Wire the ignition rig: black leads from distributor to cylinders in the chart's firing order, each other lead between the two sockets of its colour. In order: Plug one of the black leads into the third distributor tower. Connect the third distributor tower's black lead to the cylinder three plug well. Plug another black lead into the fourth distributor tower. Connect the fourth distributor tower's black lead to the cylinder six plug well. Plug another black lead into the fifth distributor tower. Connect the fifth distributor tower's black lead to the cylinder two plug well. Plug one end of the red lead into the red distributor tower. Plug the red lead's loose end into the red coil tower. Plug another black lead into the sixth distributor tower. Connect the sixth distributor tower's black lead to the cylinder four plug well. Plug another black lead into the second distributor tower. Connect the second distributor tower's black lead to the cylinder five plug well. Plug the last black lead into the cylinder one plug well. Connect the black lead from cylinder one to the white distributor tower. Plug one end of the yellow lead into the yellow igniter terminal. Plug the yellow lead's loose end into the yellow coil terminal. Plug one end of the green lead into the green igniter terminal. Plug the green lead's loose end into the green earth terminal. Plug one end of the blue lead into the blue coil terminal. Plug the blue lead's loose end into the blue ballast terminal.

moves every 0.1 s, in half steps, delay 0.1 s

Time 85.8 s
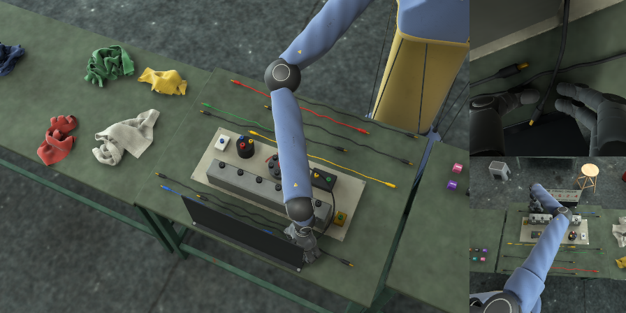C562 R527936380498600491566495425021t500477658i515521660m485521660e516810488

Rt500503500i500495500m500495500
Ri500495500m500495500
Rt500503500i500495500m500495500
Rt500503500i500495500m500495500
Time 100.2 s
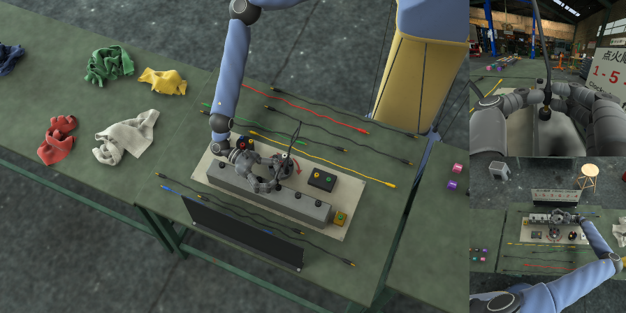C562 R507898432582508443443495418008t500484658i515514660m485514660e486819574

R506500499
R506502499
R506502498
R506502498
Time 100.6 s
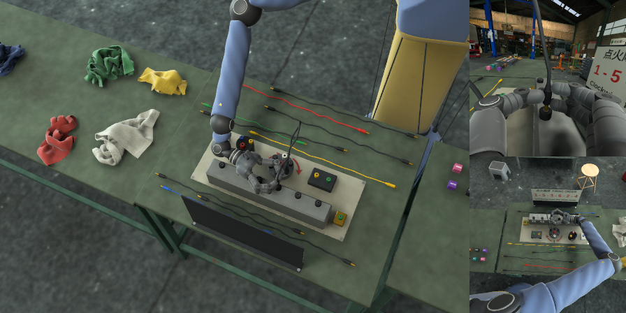C562 R508899432582508443443495418008t500484658i515514660m485514660e486820573

R506500499
R508500499
R507502497
R507502497t500506497
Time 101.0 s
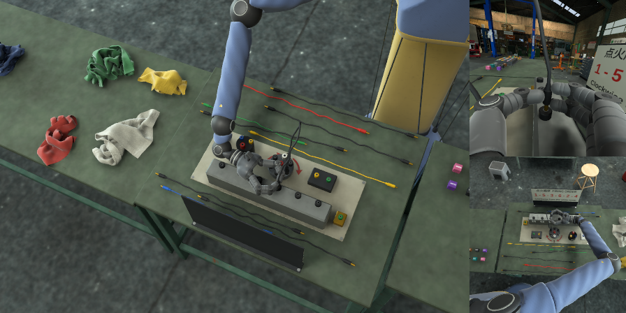C562 R509900431582508443443495418008t500484658i515515660m485514659e486821572

R502496504t500507496i500493496
Rm500496499
hold
hold
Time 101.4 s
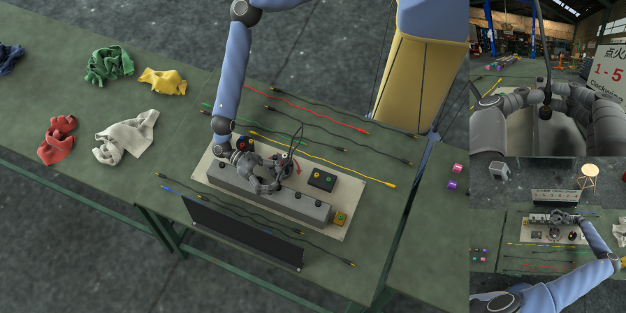C562 R509900431582508443443496418008t500484658i515514660m485514660e486820572

hold
hold
Rt500505497i500494497
R504498500
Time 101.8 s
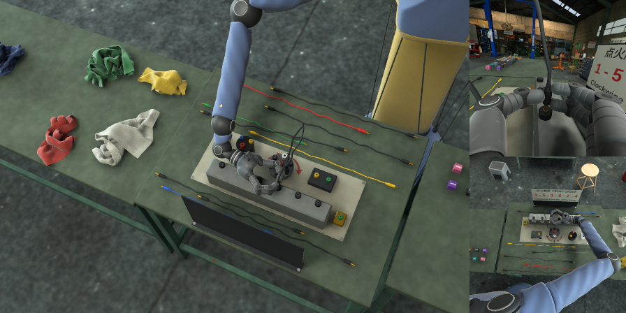C562 R508900431582508443443496418008t500484658i515514660m485514660e486820573

R504502500
R503504501m500497499
R503504501t500506497m500496499
R504506500t500507496i500493496m500496498
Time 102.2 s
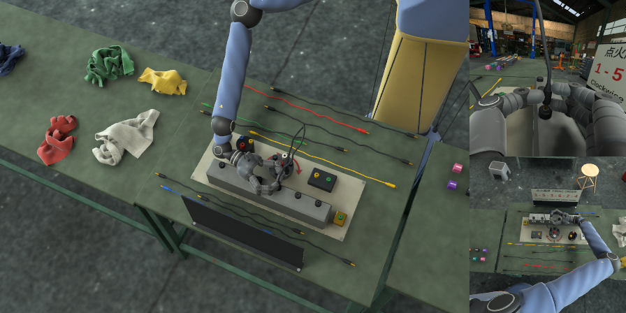C562 R508901431582508443443495418008t500484658i515514660m485514660e487821572

R504508500t500508496i500492496m500495498
R503510501
R503506501
R503496501
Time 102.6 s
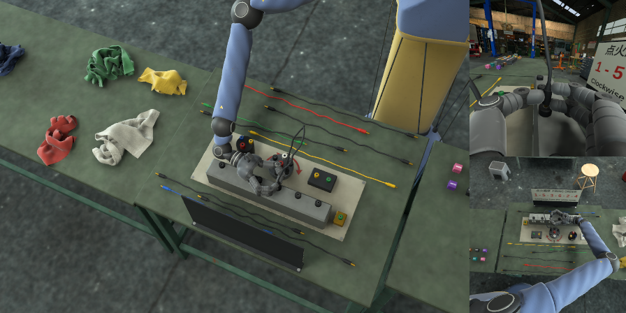C562 R508902431582508443443495418008t500484658i515514660m485514660e487822571

hold
hold
hold
hold
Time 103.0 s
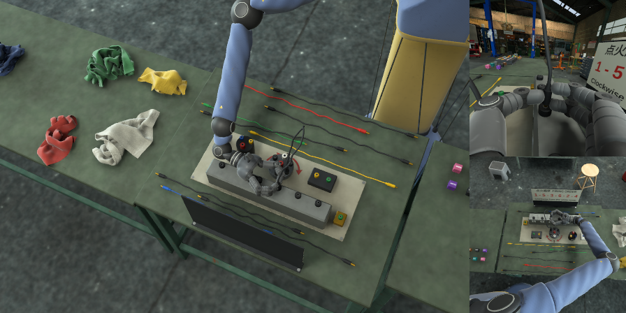C562 R508902431582508443443496418008t500484658i515514660m485513660e487822571

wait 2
R505496502t500504498i500496498m500498499
Rt500501500i500499500m500499500
Rt500498500i500501500m500501500
Rt500498500i500502500m500502500
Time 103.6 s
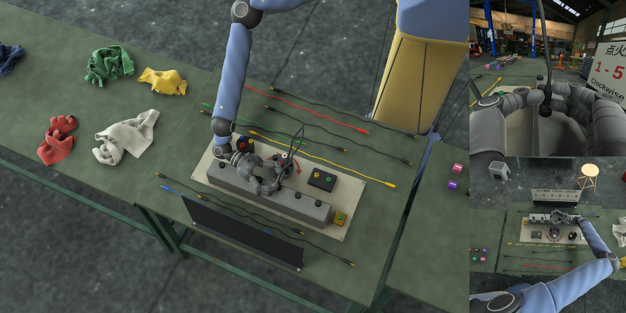C562 R508902431582508443443495418010t500483658i515515660m485514660e487821572

hold
hold
hold
R504492500501500502500
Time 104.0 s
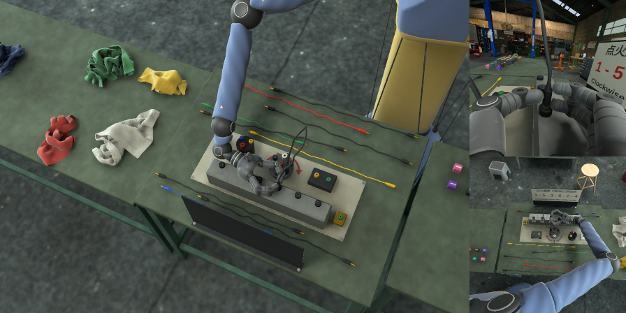C562 R509902431582508443443495418012t500481658i515517660m485516660e487822572

R504490500502500504500
R504488500502500506500
R504486500504500505500t500502500i500499500m500499500
R505486502504500505500t500506498i500496498m500496498
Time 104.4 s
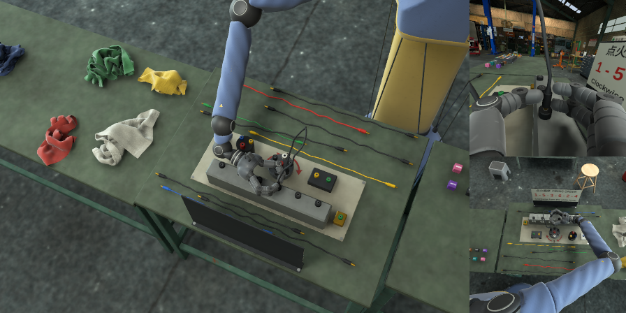C562 R509900431582511443443495418012t500481658i515517660m485516660e486818572

R503488503t500509496i500493497m500494497
R501490502501500502500m500493497
hold
R503494501t500506498m500494498
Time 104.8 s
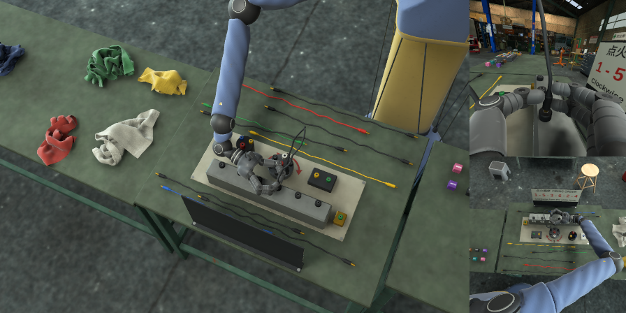C562 R509899431581513443443496418008t500484658i515514659m485515660e485817573

Rt500510495i500492497m500491496
Rt500517490i500487493m500485492
Rt500518489i500486493m500484492
hold
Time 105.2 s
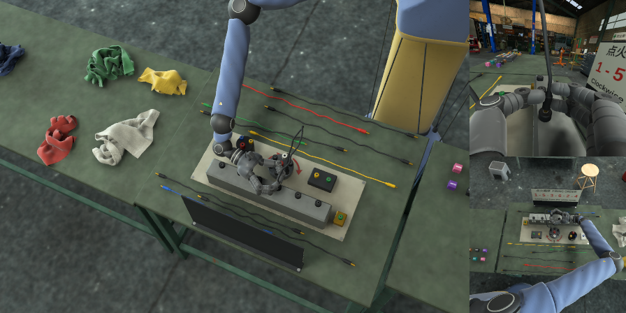C562 R509899431581513443443496418006t500485658i515513659m485515660e485817573

Ri500486493m500484492
hold
Rt500518489
R503500501i500486492
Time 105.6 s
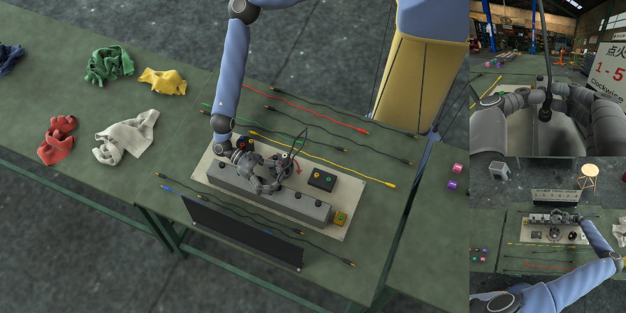C562 R509899431581513443443496418006t500485658i515513659m485515660e485817573

R503508501
R503516501
R503526501
R503532501
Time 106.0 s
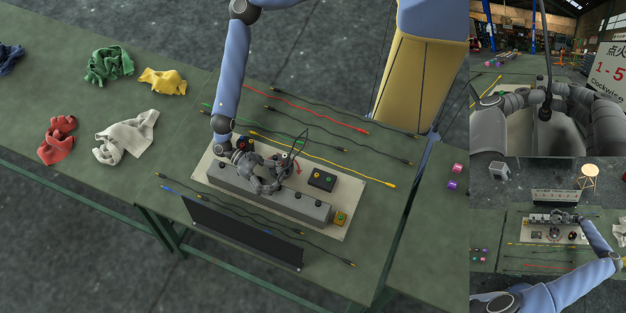C562 R509900431581513443443495418006t500485658i515513659m485514660e485818572

R503538501
R503538501
hold
R502522499
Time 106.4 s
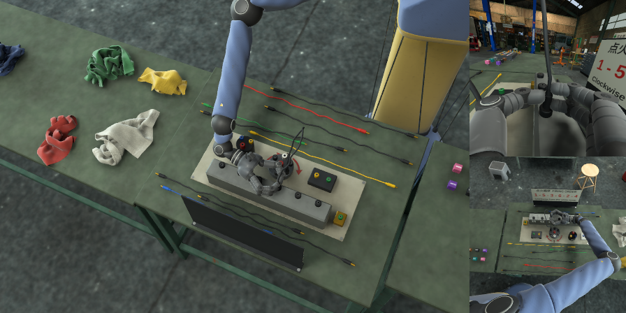C562 R509902431581514443443494418006t500485658i515513659m485514660e486819571

R502508499
R502502499
R502502499
hold
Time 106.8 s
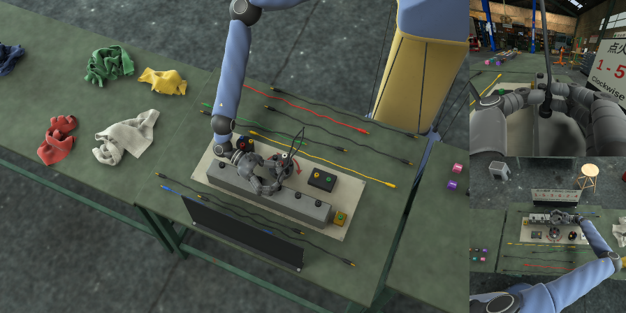C562 R509902431581514443443495418006t500485658i515512659m485514660e485818572

hold
R504498498
R504494498
R502492499
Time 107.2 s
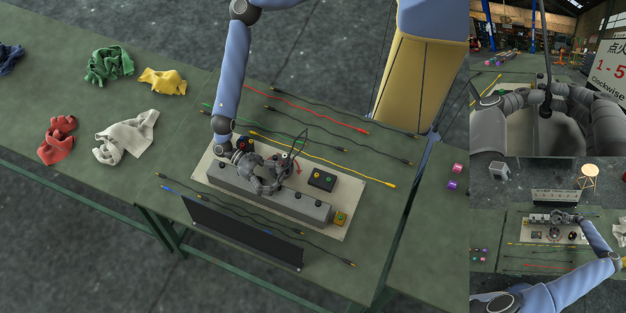C562 R509901431581514443443495418006t500485658i515512659m485514660e485818572

hold
hold
R504502498
R504508498
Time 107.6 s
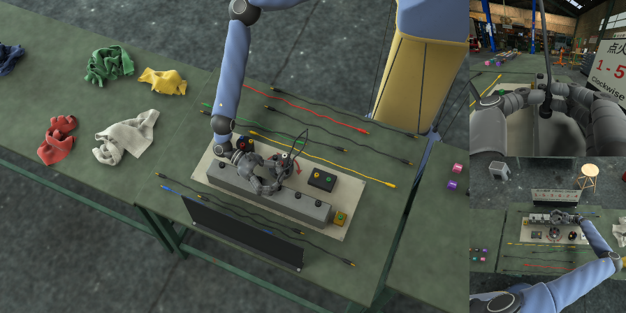C562 R509902431581513443443495418006t500485658i515512659m485514660e485818572

R502506499t500513492i500491495m500489494
R502502499t500503498i500500499m500498498
Rt500496500i500506501m500504500
Rt500495501i500507501m500505501
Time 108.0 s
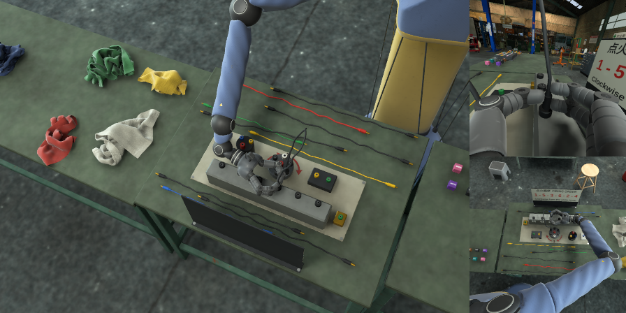C562 R509902431581513443443495418009t500483658i515514659m485515659e486818572

R496496506t500495501i500507501m500505501
R489490511i500503501
R480486519t500499500m500501500
R477486523t500501500i500499500
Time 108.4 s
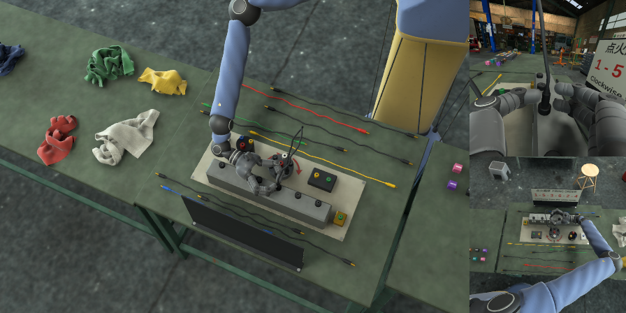C562 R506901433581513443443496418019t500478659i515520660m485520660e485817573

R485490515
R498496505
hold
hold
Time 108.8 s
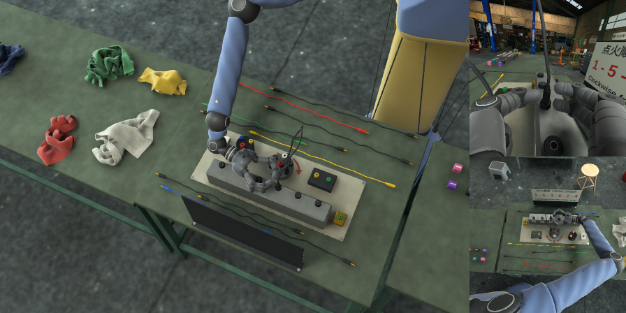C562 R504900434581513443443495418017t500479659i515519660m485520660e485816574

hold
R503496503
R502496506
R502494506
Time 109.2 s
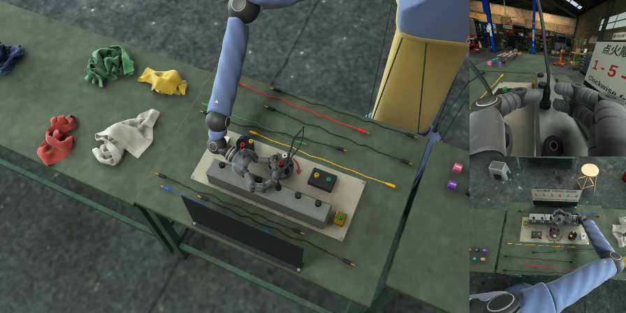C562 R504900435581513443443495418017t500479659i515519660m485520660e485816574

hold
hold
hold
R489480511499500503500
R473464522498500505500
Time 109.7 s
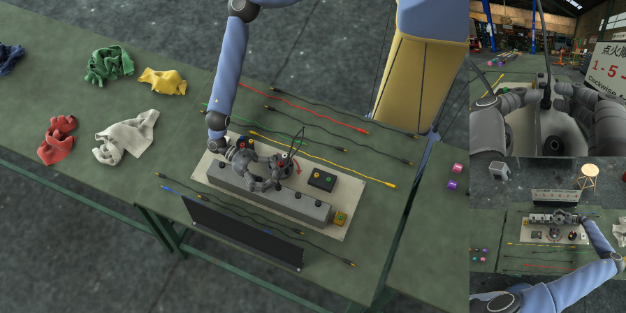C562 R503899435581513443443495418017t500479659i515519660m485520660e484815575

R453456537496498506500
R439456550494498507500
R422462561493498509500
R417472576492496512500
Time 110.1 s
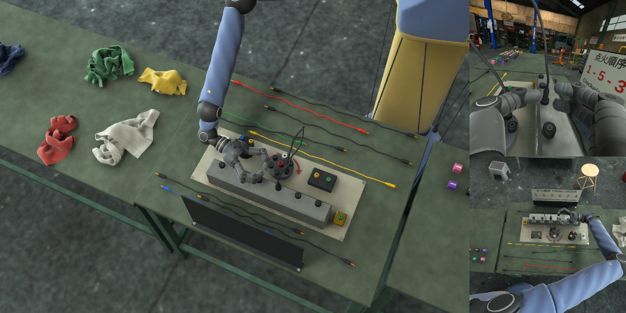C562 R491891444581516443444490418017t500479659i515519660m485520660e481805582

R445480595485494526500
R483484614476490541500
R522486623471484549500
R548488619468480553500
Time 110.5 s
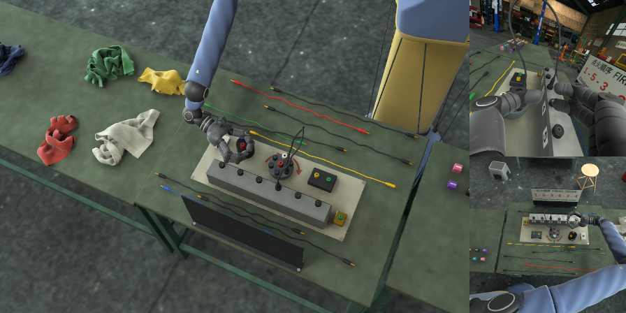C562 R481888465579527445454466418017t500480659i515519660m485520660e479785596

R565492612467476555500
R578496597469472555500
R595500575469466555500e510432548
R610504555471464556500e513448536
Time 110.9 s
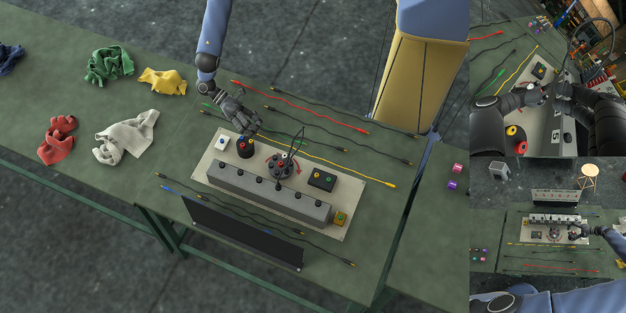C562 R496887489573546450490434426017t500480659i515519660m485520660e480763611

R623506528472462553500e508464523
R629508508475462548500e503488507
R630510488479462544500e496508491
R625510477482464540500e492522477
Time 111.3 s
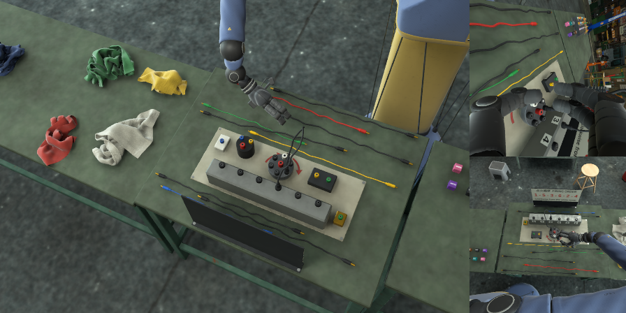C562 R523890493565563457536425445017t500480659i515519660m485520660e482758614

R624512469484466535500e490544467
R624512458485466532500
R619510452486468530500
R615510449488468529500
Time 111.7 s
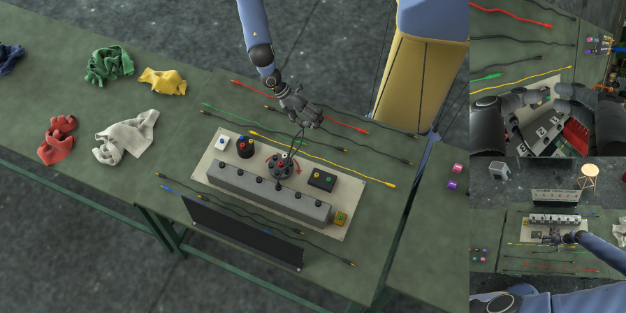C562 R549893485556575464567434468017t500480659i515519660m485520660e479771605

R613512443490468528500
R604514438491468525500
R594514434491468525500e507604388
R580512433493468525500e513590382
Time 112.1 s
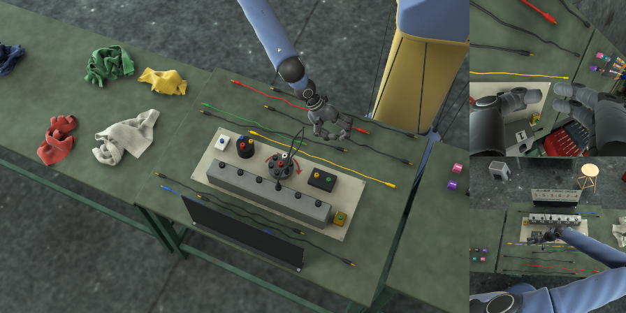C562 R572897473549583471585447491017t500480659i515519660m485520660e479795583

R572512428492466523500
R562514421494466522500
R553516415495466524500
R539518403496464526500
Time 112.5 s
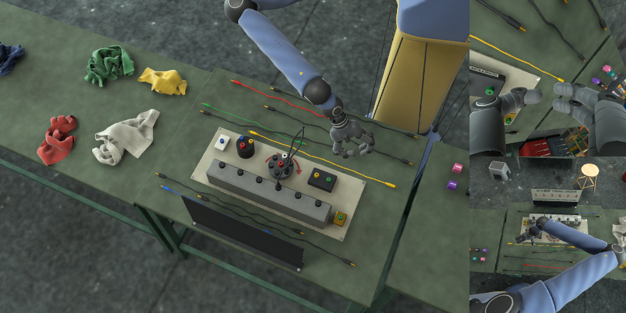C562 R586901456540589478591463517017t500480659i515519660m485520660e485813554

R527520391496460526500e552536350
R507518384497460523500
R489518381499462522500
R473518381498464520500
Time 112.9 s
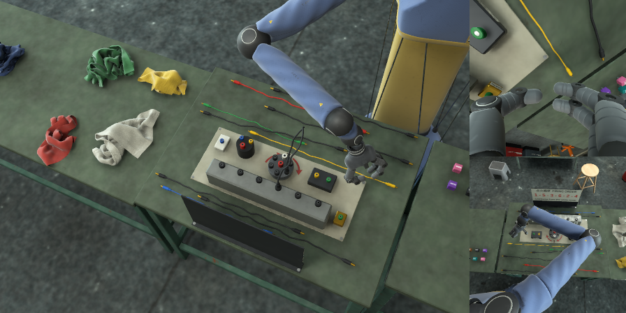C562 R590906431530594486587479545017t500480659i515519660m485520660e497818522

R464516385499466518500
R454516387501468517500
R450516387501470517500
R449518389500472515500e556476407
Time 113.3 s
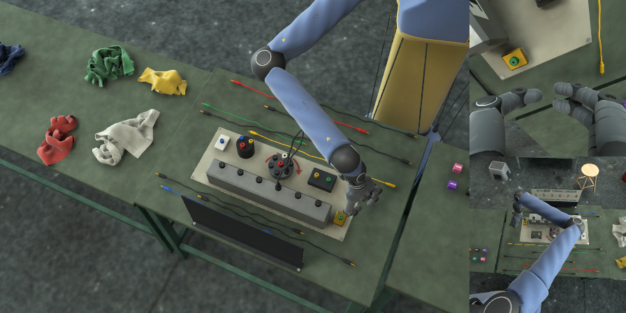C562 R581910405521597494573488567017t500480659i515519660m485520660e509816500

R449522391500472515500e564474405
R449526389502470514500
R450532393501470513500e587474398
R459544413500476511500e582470411
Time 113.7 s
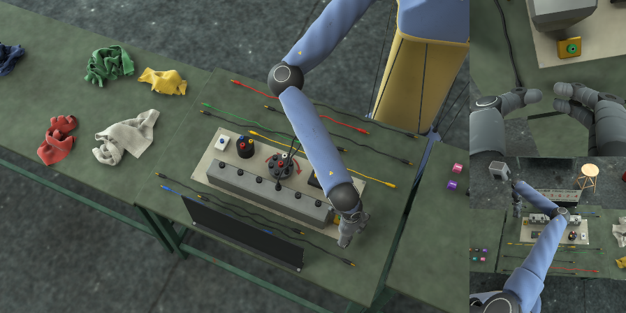C562 R570916381514599500556492582017t500480659i515519660m485520660e526810478

R470554439499484509500e575490431
R480554469499492507500e555512461
R491552493
R495532504
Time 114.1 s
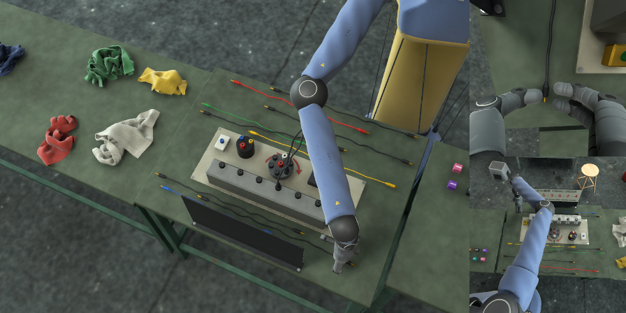C562 R564928369509600503547493588017t500480659i515519660m485520660e538810469

R500512504
R501498502498500501500
hold
R503498501
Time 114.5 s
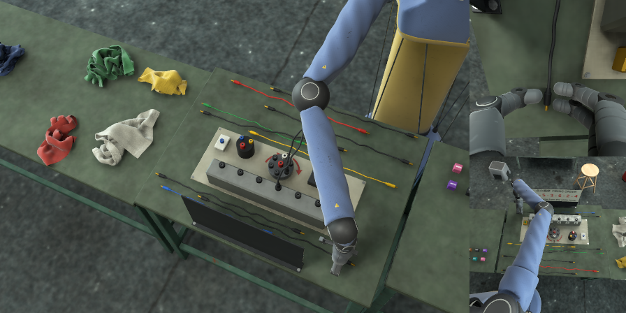C562 R564931369509600502547494588017t500480659i515519660m485520660e538811469

R505500502
R507502501498502501500
R507504501498504501500
R507504501500504500500
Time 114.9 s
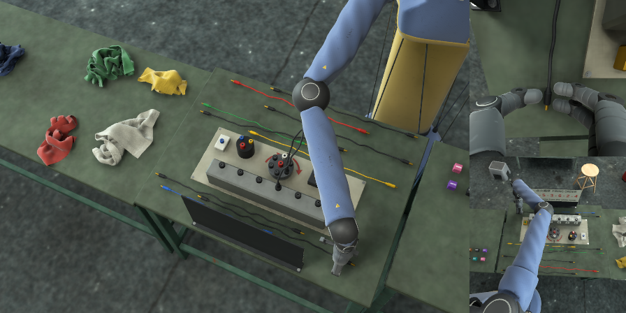C562 R565932369508600501548495588017t500480659i515519660m485520660e538812469

R507504501500504500500
R507504501
R509504501
R509504501
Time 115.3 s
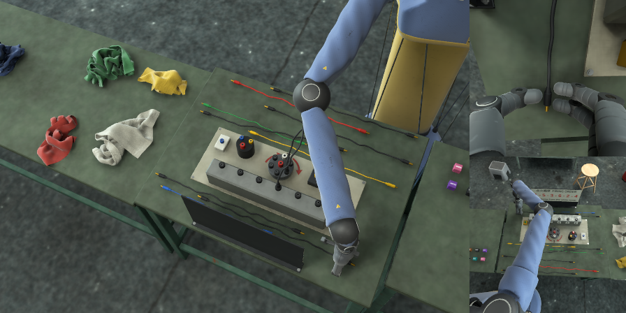C562 R566933369508600501550495587017t500480659i515519660m485520660e539813469

R509504501
R507504501
R506504499
R508504499
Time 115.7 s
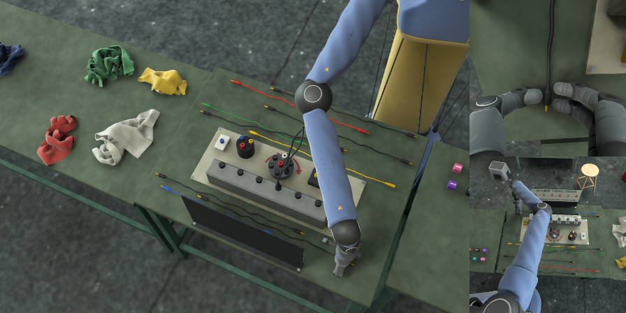C562 R567935368508600501550495587017t500480659i515519660m485520660e540814468

R508504499
R508504499
R509504501
R502496504
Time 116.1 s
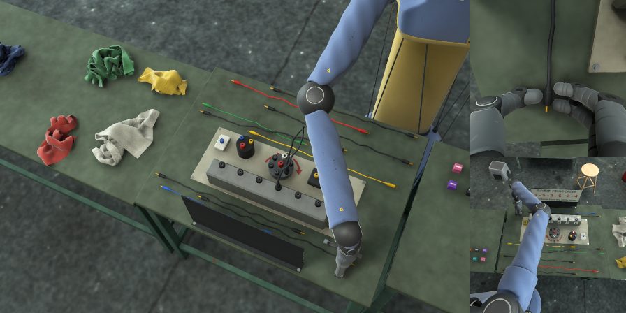C562 R568936368508600501550495587017t500480658i515519660m485520660e542814468

hold
hold
hold
hold
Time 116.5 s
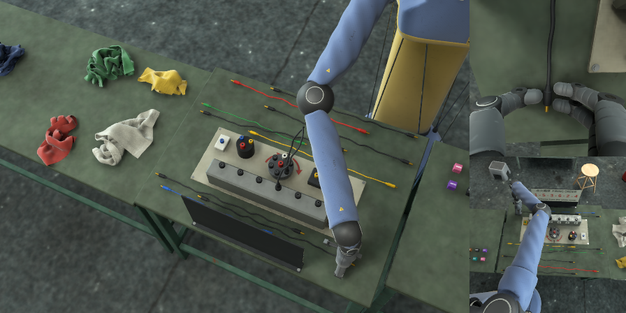C562 R568936368508600501550495587017t500480658i515519660m485520660e541814468

hold
hold
R502500504
Rt500499501
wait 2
R503498501t500504500i500495500m500495500
R503496501
Rt500504500i500495500m500495500
Rt500499500i500495500m500499500
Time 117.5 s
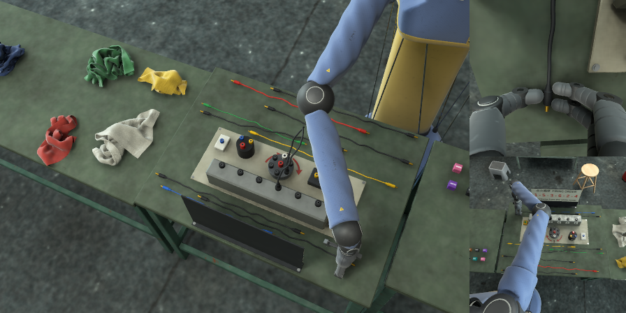C562 R568936368508600501550495587011t500483658i515515660m485516660e541814468

Rt500501499i500498499m500498499
Rt500505497i500496497m500495497
hold
Ri500497498
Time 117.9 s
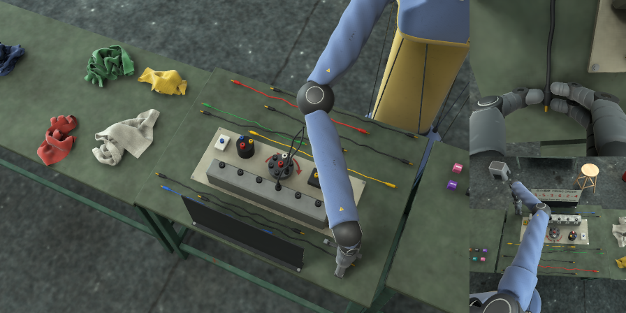C562 R568936368508600501550495587009t500483658i515513659m485515660e541814468

Rt500506497i500496498m500495498
hold
R502492504
R502476504
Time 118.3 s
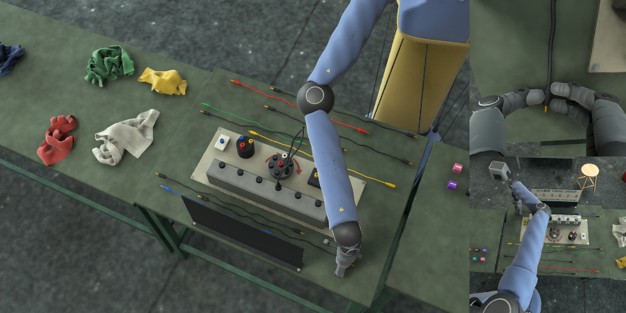C562 R568936368508600501550495587008t500483658i515514659m485514660e541814468

R503456501500502500500
R508436499500504500500
R516420496499506498500
R531406487498510496500e493448488
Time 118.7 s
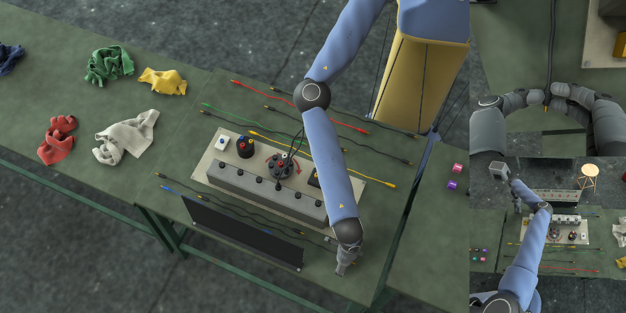C562 R569926367508600500552495586008t500483658i515514659m485514660e537809469

R545396479496516495500t500507497i500495498m500495498e495416474
R554396475498522494500i500494498m500494498e502398473
R557396476497524493500t500508496i500493497m500493497e507406471
R555392481497526493500e502418484
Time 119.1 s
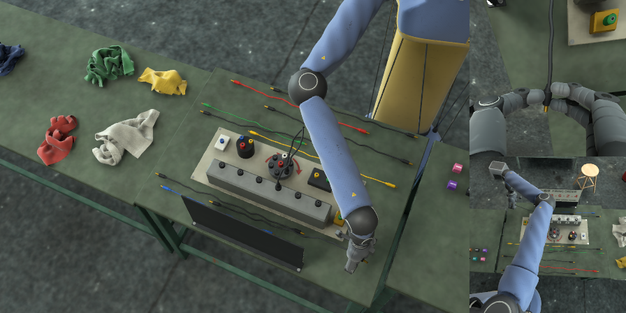C562 R579904362512599496563496578008t500484658i515514660m485514660e534788465

R546390491498528490500t500509496e491434499
R540388503497530488500i500493497m500492497e480450509
R534386507497530488500e474444515
R530382514496532486500e466442521
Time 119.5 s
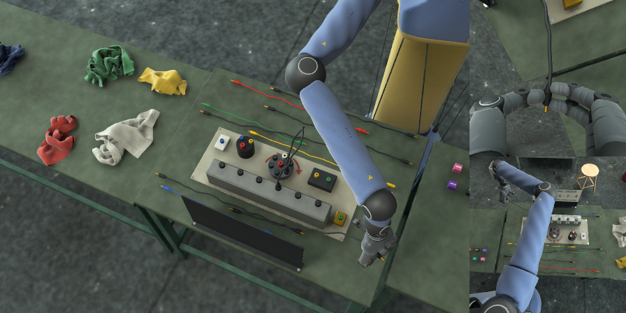C562 R588880360517598490578493562007t500484658i515513660m485514660e529773468

R526380520498532486500e465456530
R522380521498532486500t500506497i500494497m500494497e464442533
R520384526500532485500t500503498i500496498m500496498e465444535
R518380532499532483500e461460541
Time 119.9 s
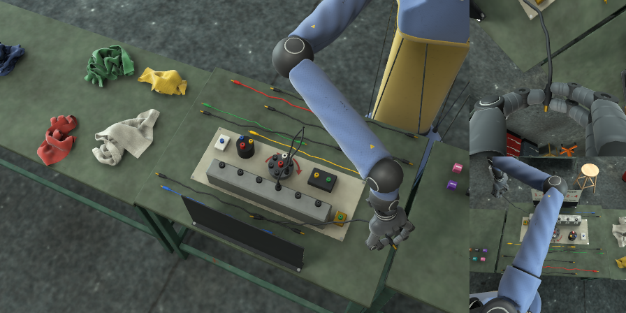C562 R593855364523596482590486541007t500484659i515513660m485514660e520761476

R515384535501532482500e463474540
R514388544501534482500e459482546
R516392552502536480500e456484551
R514400564503538477500
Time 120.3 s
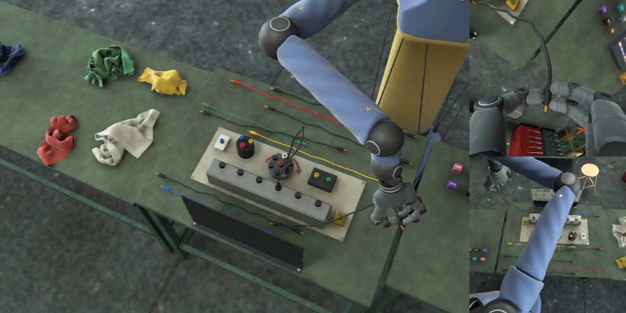C562 R596829373530592475595473517008t500483659i515513660m485514660e510755487

R512406575502538475500
R510420591504540472500
R507440603505538472500
R503458610507536471500e437524603
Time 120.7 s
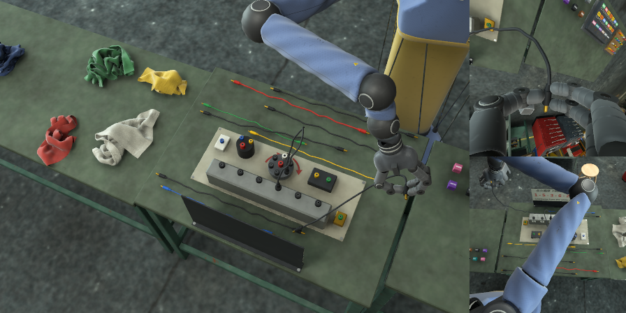C562 R598811390538586466589456488008t500483659i515513660m485514660e497756505

R504472611507534471500e443526607
R504482602507528475500e448524602
R504486587506524478500e460524591
R506488569506518482500e470532572
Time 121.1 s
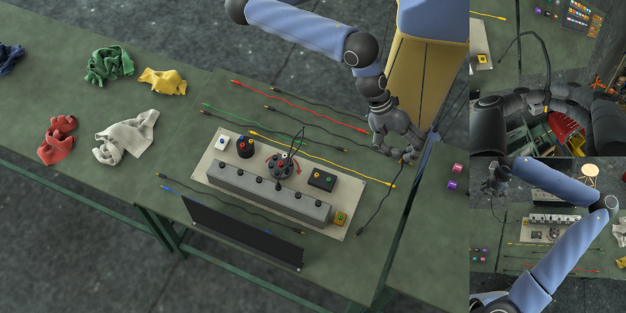C562 R598805413544579458573441465008t500483659i515513660m485514660e486760526

R504492550505512487500
R504494524503506492500
hold
hold
